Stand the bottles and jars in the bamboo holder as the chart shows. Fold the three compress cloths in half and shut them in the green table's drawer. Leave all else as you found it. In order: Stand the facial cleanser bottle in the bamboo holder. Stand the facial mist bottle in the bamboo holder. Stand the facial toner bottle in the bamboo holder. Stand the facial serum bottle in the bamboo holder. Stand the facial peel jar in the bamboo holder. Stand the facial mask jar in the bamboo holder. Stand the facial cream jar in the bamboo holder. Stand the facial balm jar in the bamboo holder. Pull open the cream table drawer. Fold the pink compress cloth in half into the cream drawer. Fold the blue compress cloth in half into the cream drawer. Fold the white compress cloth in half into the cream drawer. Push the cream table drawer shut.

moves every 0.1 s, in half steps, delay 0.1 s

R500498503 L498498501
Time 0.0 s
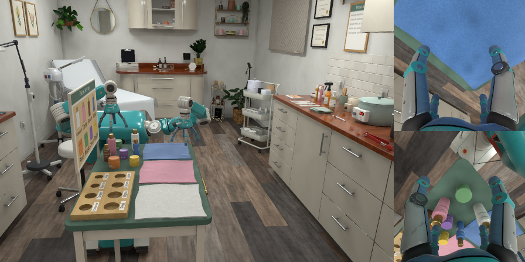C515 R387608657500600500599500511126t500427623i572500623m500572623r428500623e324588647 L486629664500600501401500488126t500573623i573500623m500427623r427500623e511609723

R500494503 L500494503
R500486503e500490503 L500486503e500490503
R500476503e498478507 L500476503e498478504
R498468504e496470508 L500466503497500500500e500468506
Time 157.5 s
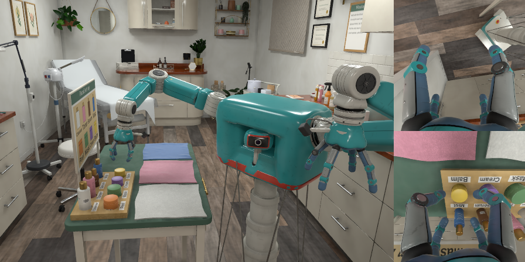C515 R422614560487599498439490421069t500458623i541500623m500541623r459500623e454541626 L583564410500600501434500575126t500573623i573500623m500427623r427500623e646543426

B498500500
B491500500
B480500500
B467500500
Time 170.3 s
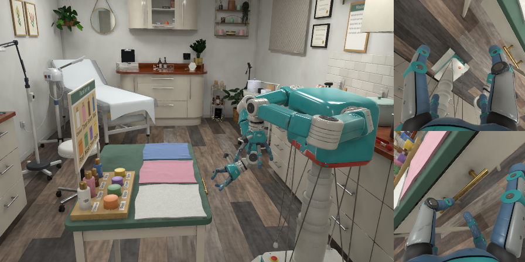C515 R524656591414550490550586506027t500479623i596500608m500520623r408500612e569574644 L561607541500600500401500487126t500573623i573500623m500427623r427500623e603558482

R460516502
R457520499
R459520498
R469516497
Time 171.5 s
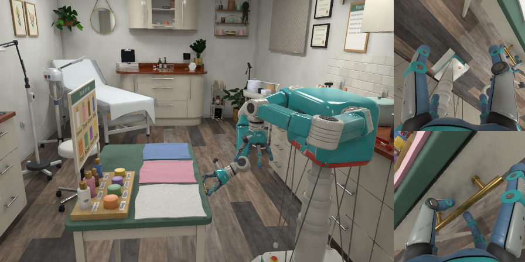C515 R513663591414550490550586506024t500482623i596500608m500519623r408500612e570582644 L561607541500600500401500488126t500573623i573500623m500427623r427500623e603558482

Rt500505500m500495500
Rt500504500m500495500
Rt500505500m500495500
Rt500505500m500495500
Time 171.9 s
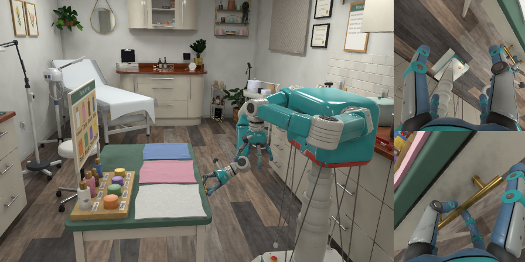C515 R513663591414550490550586506011t500488623i596500608m500512623r408500612e570582644 L561607541500600500401500488126t500573623i573500623m500427623r427500623e603558482

Rt500505500m500495500
Rt500500499m500495500
Rt500501499m500498499
Rt500510494i498500502m500486491r497500498
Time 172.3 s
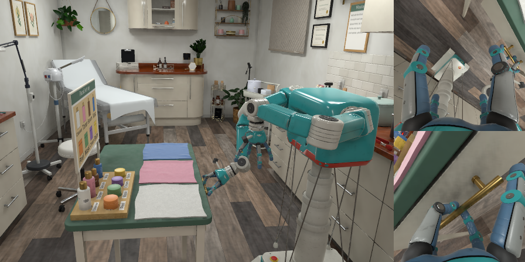C515 R513663591414550490550586506007t500489623i596500608m500509624r408500612e570582644 L561607541500600500401500488126t500573623i573500623m500427623r427500623e603558482

Rt500519488i495500504m500475481r499500500
Rt500524483m500468473r503500502
Rt500522485i495500504r506500505
Rt500519487i495500504r507500505 L504496502
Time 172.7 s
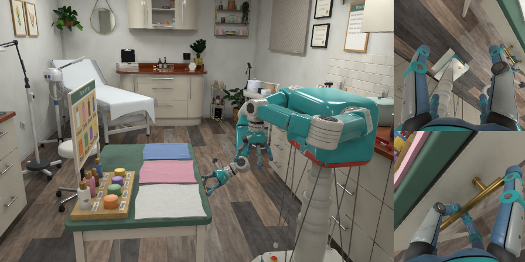C515 R512663591414550490550587506000t500495621i593500611m500506622r407500612e570582644 L561607541501600500401501488126t500573623i573500623m500427623r427500623e603558482

Rt500518487m500471475
Rr507500505
Rr505500504
hold
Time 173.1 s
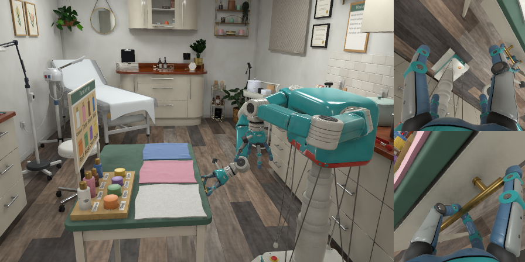C515 R512663591414550490550587506000t500495621i593500611m500506622r408500612e570582644 L561607541500600500401501487126t500573623i573500623m500427623r427500623e603558482

hold
hold
Rr507500505
hold
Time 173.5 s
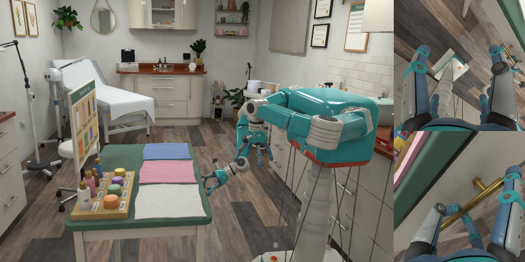C515 R512663591414550490550587506000t500495621i593500611m500506622r407500612e570582644 L561607541500600500401500488126t500573623i573500623m500427623r427500623e603558482

hold
Rr505500504
hold
hold
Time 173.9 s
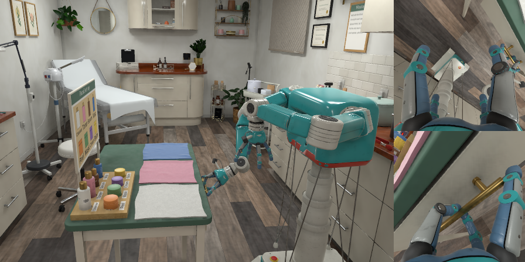C515 R512663591414550490550587506000t500495621i593500611m500506622r407500612e570582644 L561607541500600500401501488126t500573623i573500623m500427623r427500623e603558482

R511496501
R514496501m500471474r507500505
R520496502
R523496502
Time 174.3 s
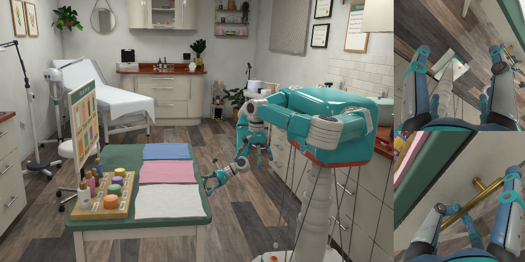C515 R513663591414550490550587506000t500495621i593500611m500506622r408500612e570582644 L561607541501600500401501488126t500573623i573500623m500427623r427500623e603558482

R523494502r505500504
R520494502
R517494501
R514494501t500514489i495500504m500474478r507500505
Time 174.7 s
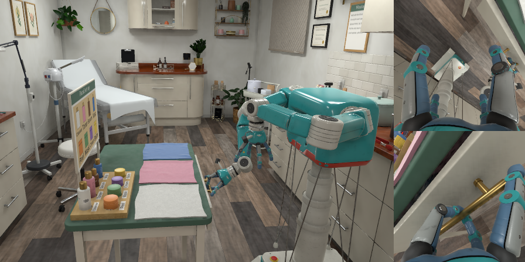C515 R516663592414550490550586506000t500499619i595500610m500504620r405500610e570581644 L561607541500600500401500487126t500573623i573500623m500427623r427500623e603558482

R514494501m500474477
R515494503m500473476r508500506
R514496501t500515488r509500507
Rm500472475
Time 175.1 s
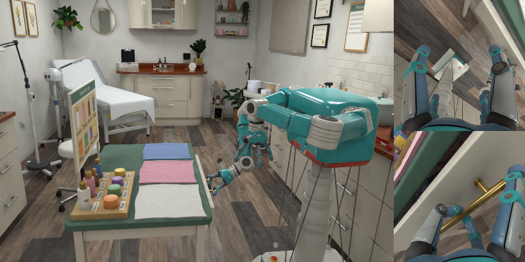C515 R518663592414550489550586506000t500498619i595500610m500505621r406500610e570581644 L561607541500600500401500487126t500573623i573500623m500427623r427500623e603558482

Rr509500507
hold
hold
R508496501
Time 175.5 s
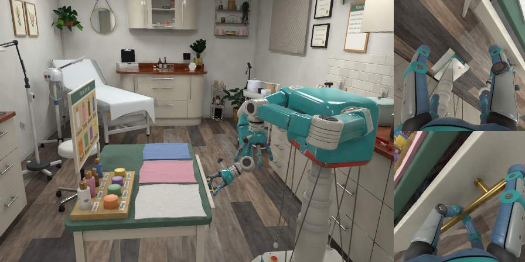C515 R518663592414550489550587506000t500498619i595500609m500505622r407500611e570581644 L561607541500600500401500487126t500573623i573500623m500427623r427500623e603558482

R515496503t500516488
R524496504
R531496506
R540496508e502492493
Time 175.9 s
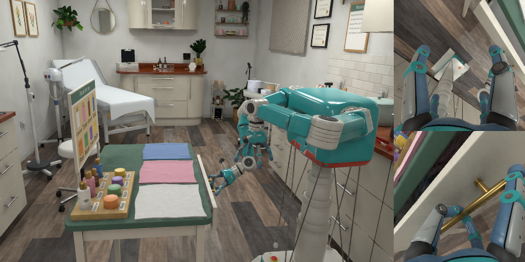C515 R522663592414550489550586506000t500499619i595500609m500504621r407500611e569580644 L561607541500600500401500488126t500573623i573500623m500427623r427500623e603558482

R548496507m500472475
R552496509
R552496509
R550496510m500471474
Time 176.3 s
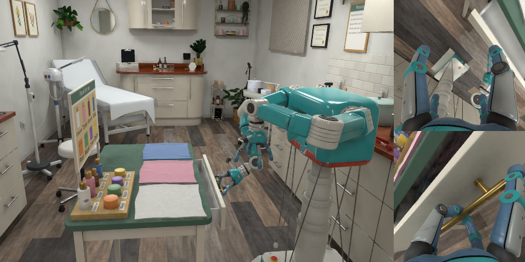C515 R530663593414550489550587506000t500499619i595500610m500505622r407500611e570579644 L561607541500600500401500487126t500573623i573500623m500427623r427500623e603558482

R549496509
R550496510i495500504
R550496510
R552496509
